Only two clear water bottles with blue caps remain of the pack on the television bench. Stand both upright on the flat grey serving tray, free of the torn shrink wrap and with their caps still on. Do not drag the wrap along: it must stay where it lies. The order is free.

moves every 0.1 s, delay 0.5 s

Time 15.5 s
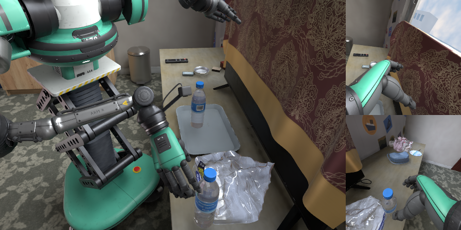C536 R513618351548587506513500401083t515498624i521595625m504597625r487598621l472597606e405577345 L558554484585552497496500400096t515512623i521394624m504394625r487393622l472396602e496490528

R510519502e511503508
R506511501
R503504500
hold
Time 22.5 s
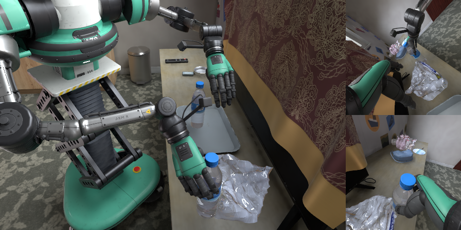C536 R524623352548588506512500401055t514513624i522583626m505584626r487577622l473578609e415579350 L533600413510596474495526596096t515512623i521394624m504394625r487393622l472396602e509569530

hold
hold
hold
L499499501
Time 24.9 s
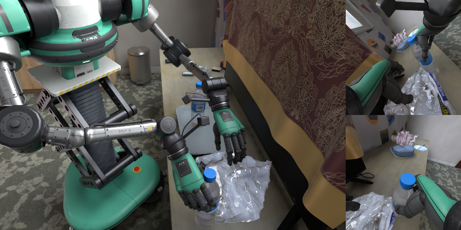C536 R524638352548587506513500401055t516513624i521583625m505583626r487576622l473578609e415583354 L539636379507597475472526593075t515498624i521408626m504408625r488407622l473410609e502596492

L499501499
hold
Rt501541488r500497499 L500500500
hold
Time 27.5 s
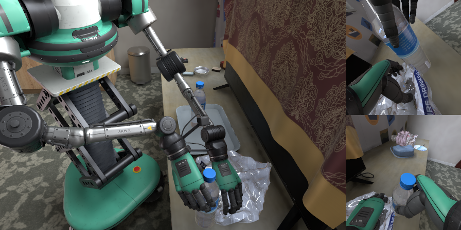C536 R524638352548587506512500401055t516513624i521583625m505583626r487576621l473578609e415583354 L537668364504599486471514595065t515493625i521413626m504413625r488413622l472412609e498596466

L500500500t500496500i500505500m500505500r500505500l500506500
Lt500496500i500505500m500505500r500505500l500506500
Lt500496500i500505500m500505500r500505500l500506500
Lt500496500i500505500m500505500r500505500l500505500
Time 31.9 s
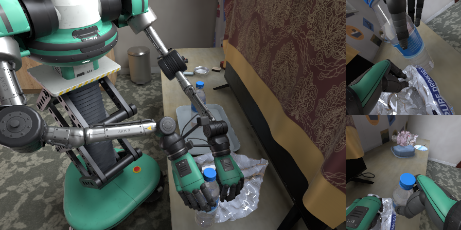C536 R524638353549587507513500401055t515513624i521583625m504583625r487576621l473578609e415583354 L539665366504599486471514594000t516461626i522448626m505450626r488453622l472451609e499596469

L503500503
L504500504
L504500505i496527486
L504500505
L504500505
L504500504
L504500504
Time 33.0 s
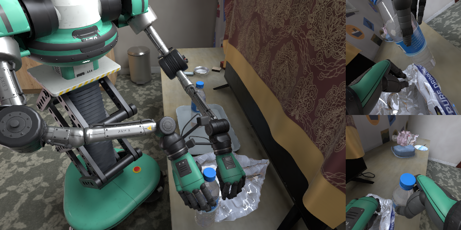C536 R524638353549587507513501401055t514513624i522582625m505583625r487576621l473578609e415583354 L541664368504599486471514594000t516460625i522447627m505450626r488453622l472451609e500595471

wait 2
L503500503
L504500504
Rt504542488 L505500505
L506500506
L506500506
L504500504
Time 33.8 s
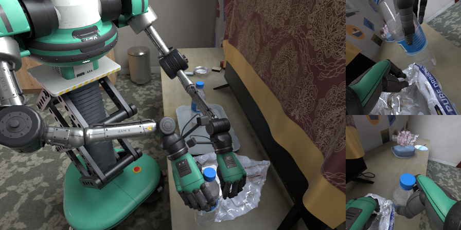C536 R524638353549587507514501401055t514513624i522582625m505583625r488576621l473578609e415583354 L542664368504599486471514594000t516460625i522446627m505450626r488453622l472451609e500595471

L504500504
L505500504
hold
hold
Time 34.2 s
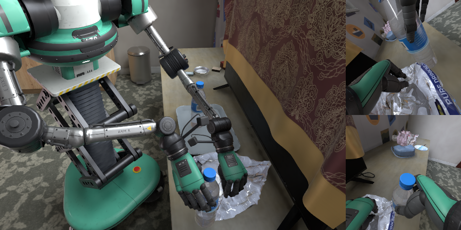C536 R524638353548587507513501401055t515513624i522582625m505583625r488576621l473578609e415583354 L543664370504599486471514594000t516460625i522446627m505450626r488453622l472451609e501595472

hold
hold
hold
hold
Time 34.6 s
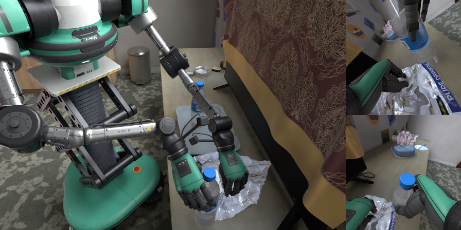C536 R524638353549587507514501401055t515513624i522582625m505583625r488576621l473578609e415583354 L544664370504599486471514595000t516460625i522446627m505450626r488453622l472451609e501595472

L504500504
L505500506
L506501507
L507501506
R498505497r500499500 L507501506
L507501507
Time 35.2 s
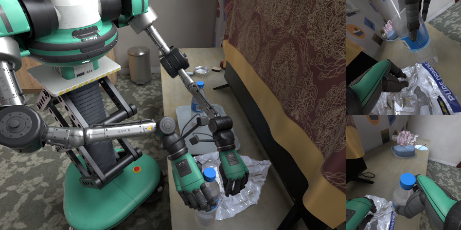C536 R524638353549587507514501401055t515513624i522582625m505583625r488576621l473578609e415583354 L544664371504599486471514595000t516460625i522446627m505450626r488453622l472451609e501595473

L507501507
L507501506
hold
hold
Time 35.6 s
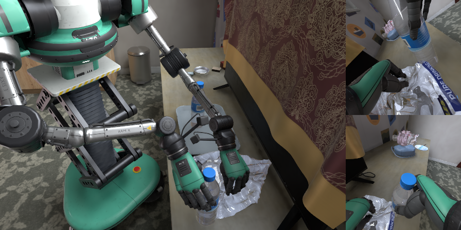C536 R524638353549587508514501401055t516513624i522582625m505583625r488575622l473578609e415583354 L545663372503599486471515594000t516460625i522446627m505450626r488453622l472451609e502595473

hold
hold
hold
hold
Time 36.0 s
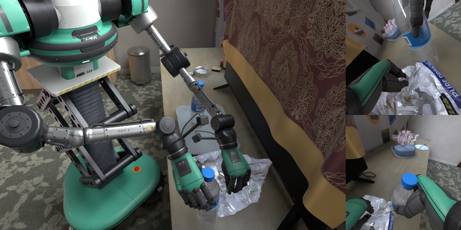C536 R524638353549587508514502401055t517513624i522582625m504582625r488575622l473578609e415583354 L546663373503599486471515594000t517458625i522445627m505449626r488453622l472451609e502595474

Rt499542488r500501500
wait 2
Rm501487497r500496499
hold
L500502501
Rt498542488r500500501 L497502497
L493501493
L490500489
R499504498i499476496r500501500 L489500488
R501503500 L491500490
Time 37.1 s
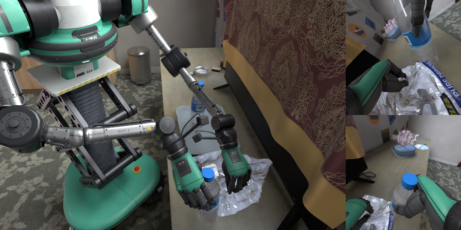C536 R524638353549587508514502401055t517513624i521582625m505582625r487574621l473578609e415583354 L546664373504599486471515594000t517458625i522445627m505449626r488453622l472451609e502595474

R502502501 L494500494
R503501502t497541488r500498499
R503500502
R503500502t498534492i499481497m500489498
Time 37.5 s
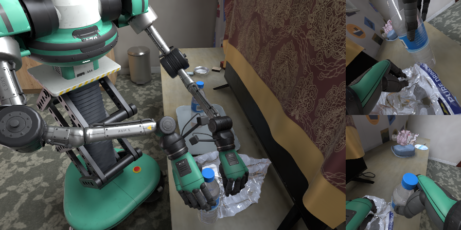C536 R524638353549587508513502401055t517513624i521582625m505582625r487575622l473578609e415583354 L543664370504599486471514595000t516458625i522445627m505449626r488453622l472451609e501595472

Rt500513499i499493500m500495500r500499500 L500500499
Rt502500500i500501500m501500500r500501500
Rt502499500m500501500r500502500l500502500
Rt501499500i500502500m500502500r500503500l500503500
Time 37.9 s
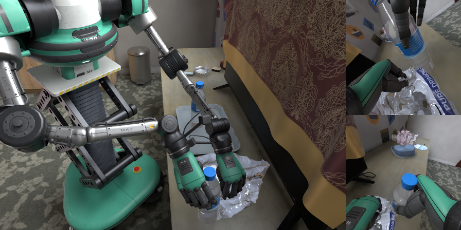C536 R525638354548587507512501401055t515513624i521582625m505583625r487576621l473578609e416583355 L541664368504599486471514595000t516458625i522445627m505449626r488453622l472451609e500596471

Rt500499500i500502500m500502500r500503500l500504500
Rt500496500i500505500m500505500r500506500l500506500
Rt499489499i500510500m500510500r500513500l501509500
Rt498483499i500514500m499514500r500516500l500511498
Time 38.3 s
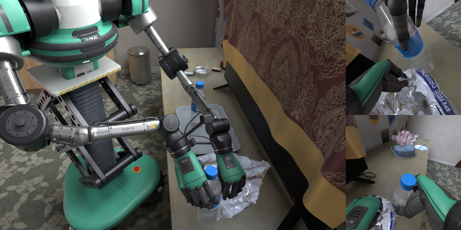C536 R525638354548587506512501401059t517510624i522584625m505584626r487577621l473578609e417583356 L541664368504599486471514595000t516458625i522445627m505449626r488453622l472451609e500596471

Rt499488499i499509500m499512499r500514500l500510497
Rt499495500i499504500m499506500r500509500l499508497
Ri500499500m500500499l499507497
Rt500499501i500501500m500500501r501504500l499506497
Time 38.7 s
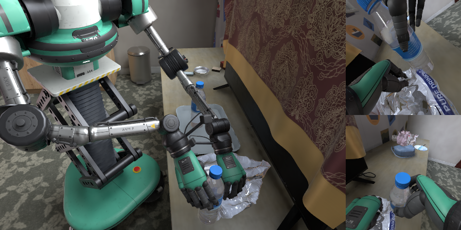C536 R525638354548588506512500401069t516505624i522590626m505589626r487584622l473586609e417583356 L541664368504599486471514595000t516458625i522445627m505449626r488453622l472451609e500596471

R500500500500500499500i500502500m500501500l500504498
R500500500501499497500
R499501500501497495500r500501500
R498501499502496492500
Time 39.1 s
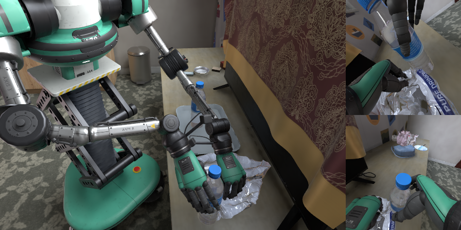C536 R525638354548587506512500401091t515494624i521599626m504600625r487599622l472597606e417583356 L541664368504599486471514595000t516458625i522445627m505449626r488453622l472451609e500596471

R498502499503494488500
R498504499503493486500
R498504499503493485500
R498505499503493485500
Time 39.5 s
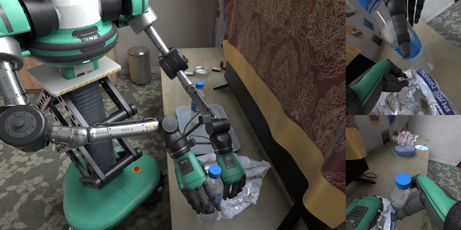C536 R526638354551586508514501401093t515493625i521601626m504601625r488601622l472601604e415584355 L541664368504599486471514595000t516458625i522445627m505449626r488453622l472451609e500596471

R499509500503493487500e485506499
R500516500503493489500e491507503
R502524500504493490500
R503528500504494491500
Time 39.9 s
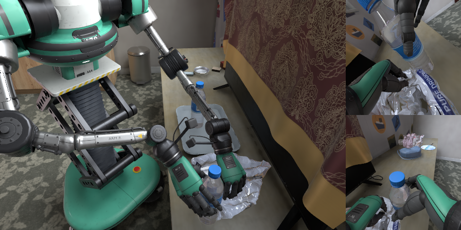C536 R526639354565574516523501403093t515493625i521601626m504601625r488602622l472601604e407586353 L541664368504599486471514595000t516458625i522445627m505449626r488453622l472451609e500596471

R503530501503494492500
R502529501503494492500e500525532
R501523502502496494500e501523534
R499517502502498496500e501517528
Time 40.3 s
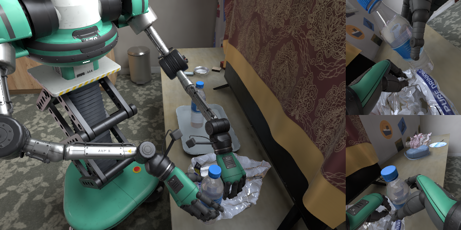C536 R526644354574561527534500406093t515493625i521601626m504601625r488602622l472601604e402590355 L541664368504599486471514595000t516458625i522445627m505449626r488453622l472451609e500596471

R500508500501499498500e501509516
R499505500
hold
hold
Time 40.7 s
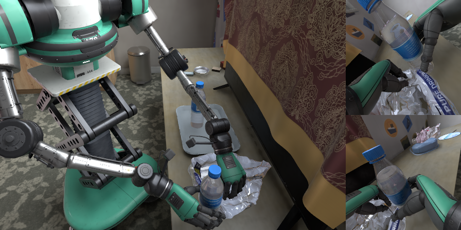C536 R528656355578552536542500409093t515493625i521601626m504601625r488602622l472601604e403598366 L541664368504599487471514595000t516459625i522445627m505449626r488453622l472451609e500596471

hold
hold
R502499501t500504500i500496500m500496500r500496500l500497502
R504499502t500507502i500497501m500498500r500495500l500496502
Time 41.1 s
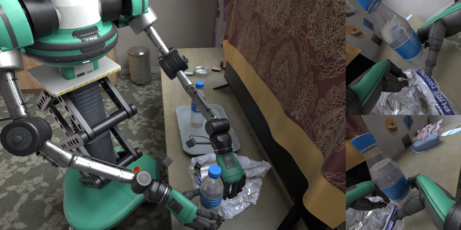C536 R528658355578550537543500410093t515493625i521601626m504601625r488602622l472601604e403601370 L541664368504599486471514595000t516459625i522445627m505449626r488453622l472451609e500596471

Rt500500499i500500499m500498500r500499500l500499500
R501500501t500502499i500497499m500495500r500496500l500498501
Ri500499499r500495500
Rt500504500m500495500r500496500l500501500
Rt500505500i500498499m500495500r500495500l500498501
Rt500506500i500495500m500495500r500495500l500496502
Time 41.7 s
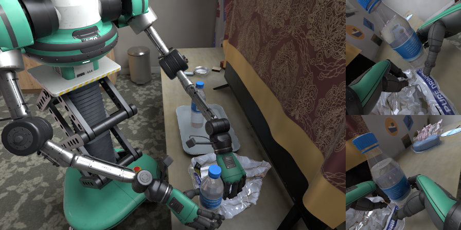C536 R529658356578550537542500409087t515497625i521599626m504599625r488598622l472598606e404601370 L541664368504599486471514595000t516459625i522445627m505449626r488453622l472451609e500596471

Ri500495500m500495500l500496502
Rt500505500i500495500m500495500r500495500l500496502
Rt500505500i500495500m500495500r500495500l500496502
Rt500505500i500495500m500495500r500495500l500496501
